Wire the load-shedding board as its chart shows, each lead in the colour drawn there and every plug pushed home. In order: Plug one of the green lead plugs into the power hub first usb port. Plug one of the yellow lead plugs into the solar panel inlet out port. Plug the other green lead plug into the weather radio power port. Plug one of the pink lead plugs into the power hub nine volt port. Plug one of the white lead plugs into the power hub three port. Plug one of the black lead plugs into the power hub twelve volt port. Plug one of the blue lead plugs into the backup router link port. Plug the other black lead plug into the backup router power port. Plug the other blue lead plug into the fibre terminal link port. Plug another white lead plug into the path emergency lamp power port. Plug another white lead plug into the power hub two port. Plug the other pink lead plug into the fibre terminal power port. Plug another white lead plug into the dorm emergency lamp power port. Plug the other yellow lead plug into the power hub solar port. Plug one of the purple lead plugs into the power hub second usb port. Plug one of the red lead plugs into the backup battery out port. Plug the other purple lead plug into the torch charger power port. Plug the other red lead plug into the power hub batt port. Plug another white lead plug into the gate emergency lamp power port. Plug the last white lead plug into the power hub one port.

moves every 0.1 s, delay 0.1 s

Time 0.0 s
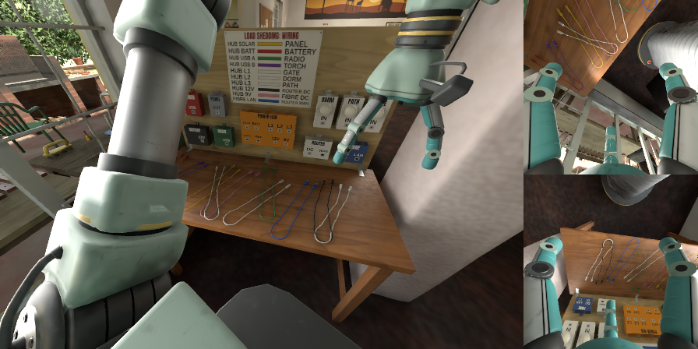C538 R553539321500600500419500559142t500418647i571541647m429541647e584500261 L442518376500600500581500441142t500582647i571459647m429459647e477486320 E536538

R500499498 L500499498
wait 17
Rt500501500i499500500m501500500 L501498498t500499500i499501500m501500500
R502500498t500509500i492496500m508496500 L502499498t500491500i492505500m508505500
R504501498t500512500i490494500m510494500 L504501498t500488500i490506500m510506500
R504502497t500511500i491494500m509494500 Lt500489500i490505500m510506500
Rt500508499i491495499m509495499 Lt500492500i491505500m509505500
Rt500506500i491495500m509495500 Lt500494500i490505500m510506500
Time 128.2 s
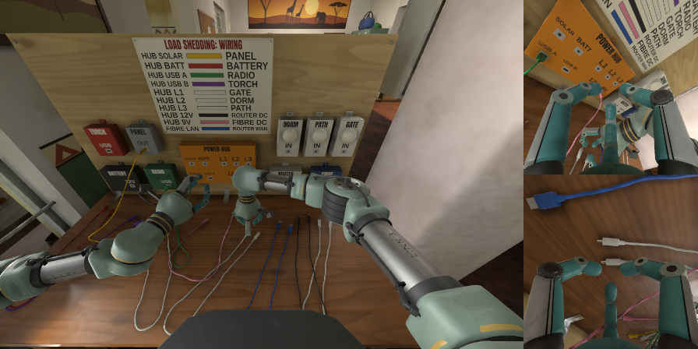C536 R489643357500600500415500448030t500477633i520512632m480511633e549572321 L451587357530500595516401495032t500524647i521488647m479488647e369582273 E500536

R502527499
R501523498500499501500
R501517498
hold
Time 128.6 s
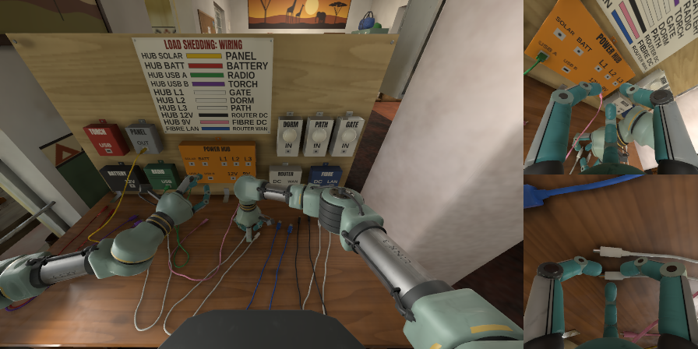C536 R489651357500600500415500447030t500477633i520512632m480511633e548577320 L451587357530500595516401495032t500524647i521488647m479488647e369582272 E500536

R501503499
hold
Rt500504500i497498500m503498500
Ri496498500m504498500
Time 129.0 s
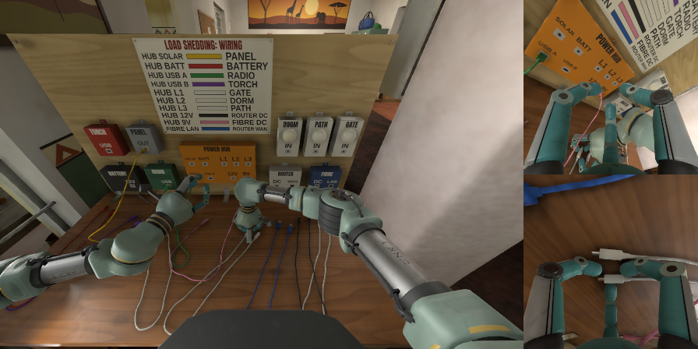C536 R489652357499600500415500447029t500478632i519512632m481511632e547579320 L451587357530500595516401495032t500524647i521488647m479488647e369582273 E500536

Rt500504500
Rt500503501i497498501m504498501
Ri497498501m503498501
Rt500503501i497498501m503498501
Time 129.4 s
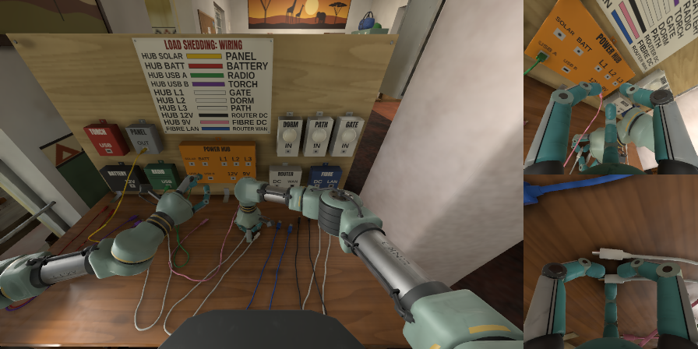C536 R489652357499600500415499447020t500483632i516509632m485509632e547579320 L451587357530500595516401495032t500524647i521488647m479488647e369582273 E500536

Rt500503500i496498500m504498500
Rt500504500i500500501m500500501
Rt500500499i499499499m502499499
Rt500502498i496498497m505497497
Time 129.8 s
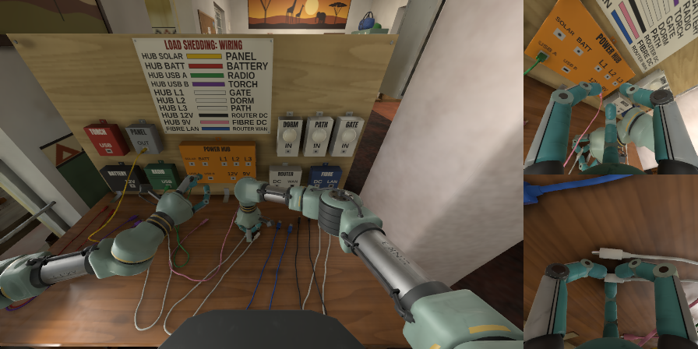C536 R489652358499600500415499447015t500485632i514508632m486508632e548579320 L451587357530500595516401495032t500524647i521488647m479488647e369582273 E500536

Rt500504497i492496495m508495495
Rt500505497i492496495m509495494
Ri493497496
Ri495499498
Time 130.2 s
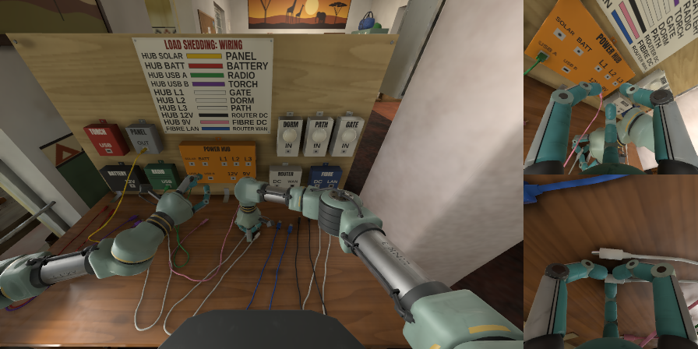C536 R489652357499600500415499447011t500486631i511505630m487508631e548579320 L451587357530500595516401495032t500524647i521488647m479488647e369582273 E500536

Rm508495496
hold
hold
R502495498
R502488498
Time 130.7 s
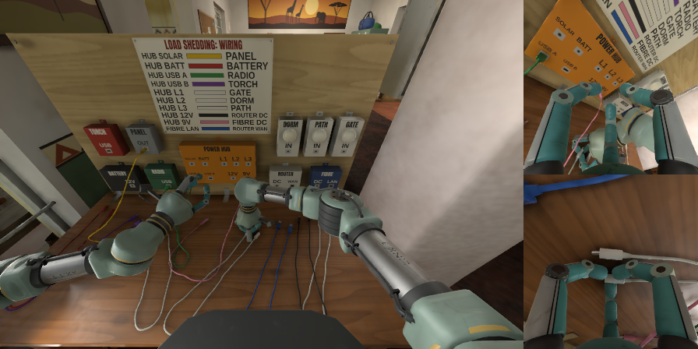C536 R489652357499600500415499447011t500486631i511505630m487507632e548579320 L451587357530500595516401495032t500524647i521488647m479488647e369582273 E500536

R501476498i495500498m508494494
R501465498 L503498498
R502452499501499499500 L510498496500501500500
R504443499501498499500t500505498i493498496m509495495 L521497494
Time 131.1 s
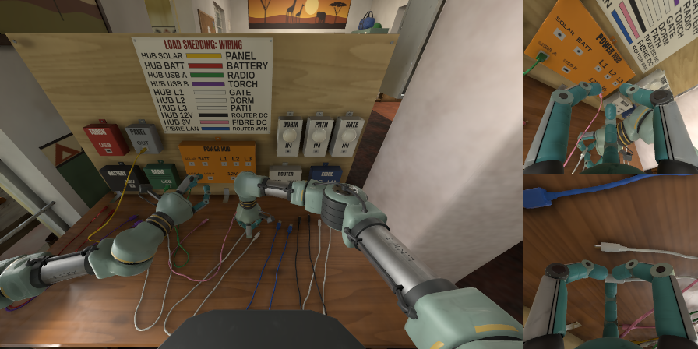C536 R489642357500600500415500447011t500486631i511505630m487507632e550572321 L452587357531500595516401495032t500524647i521488647m479488647e370582273 E500536

R513438499501497499500 L534497492500502500500
R524439499501497500500 L546496490500502500500
R537444500501497500500 L554497488500503501500
R547451500502497499500 L560497486500503501500
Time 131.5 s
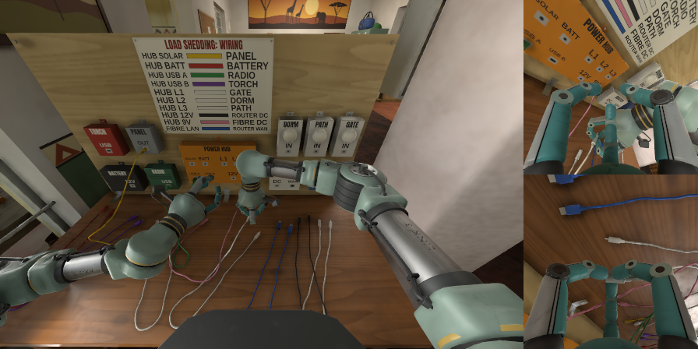C536 R495622357500600502417501444010t500487631i510504630m487508632e558559323 L465586354533500594516401495032t500524647i521488647m479488647e378589282 E500536

R555458500 L561497486501503500500e549526539
R559463500501497499500 L562496485501503500500e554525537
R561466501501497499500 L561496485500503500500
R560468501 L562495485500503500500
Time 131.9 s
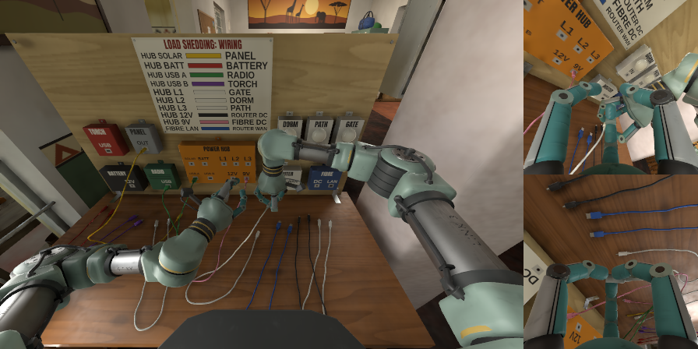C536 R512610358501600504419503442010t500487631i510504630m487508632e571552321 L483586350536500593516402494032t500524647i521488647m479488647e391596292 E500536

R558470500501498499500 L561496486500503500500
R553472500501498499500 L561496486500503500500
R543477500501498499500 L561498486500504500500
R532482500 L560500486
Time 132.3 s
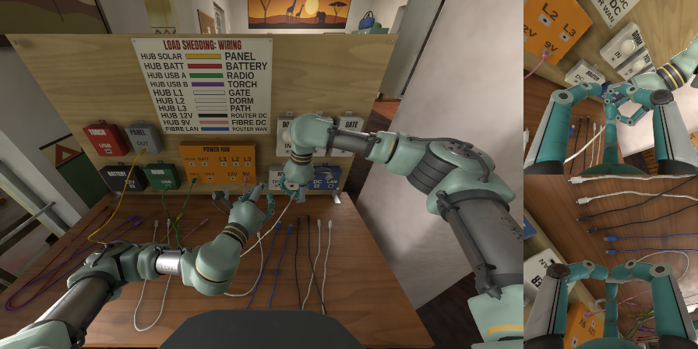C536 R531601358501600506421505440010t500487631i510504630m487508632e587546316 L504585346539500592516401493032t500524647i521488647m479488647e412605301 E500536

R518489499500499500500 L554506489500503500500
R508494499 L546512492
L534516496
L522516498
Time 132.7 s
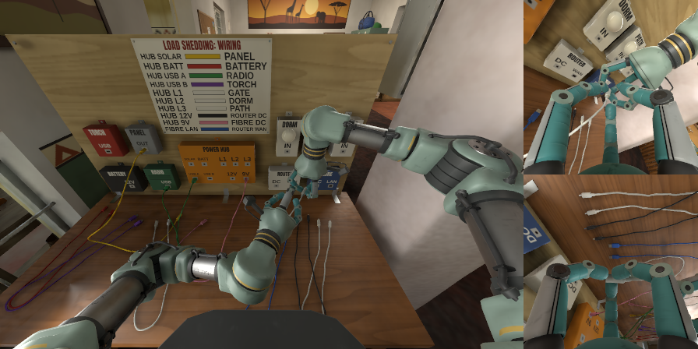C536 R537597359501600506421504439010t500487631i510504630m487508632e593544313 L524589342542500591516401493032t500524647i521488647m479488647e434611303 E500536

L511511499
L504505499
hold
hold
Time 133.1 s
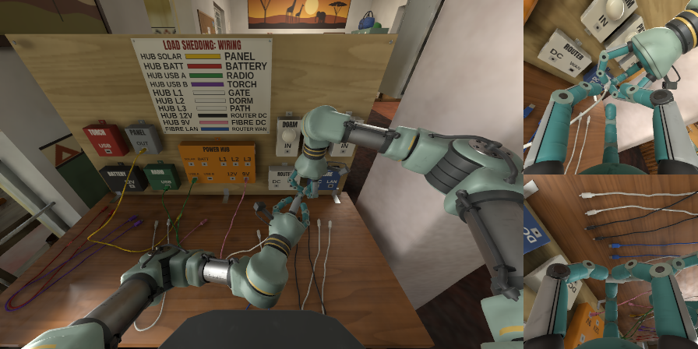C536 R537597359501600506421505439010t500487631i510504630m487508632e593543313 L527592342542500591516401493032t500524647i521488647m479488647e437612303 E500536

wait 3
L498499499
R498498499
L498499499
hold
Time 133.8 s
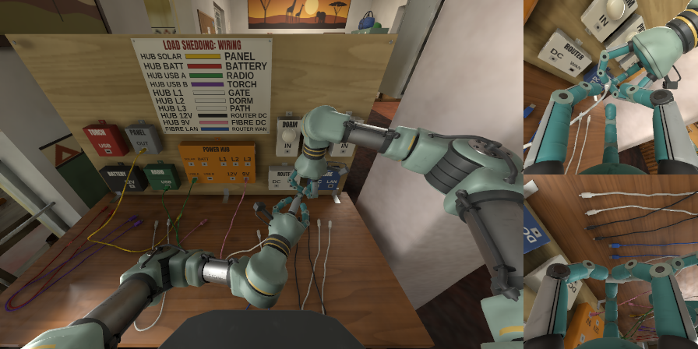C536 R537597359501600506421505439010t500487631i510504630m487508632e593543314 L527592343542500591516401493032t500524647i521488647m479488647e436612303 E500536

hold
hold
L503504504504502499500t500495500i496502500m504502500e492491506
L507509510506504497500e489488508
L509512516508505497500t500495500i496503500m505502500
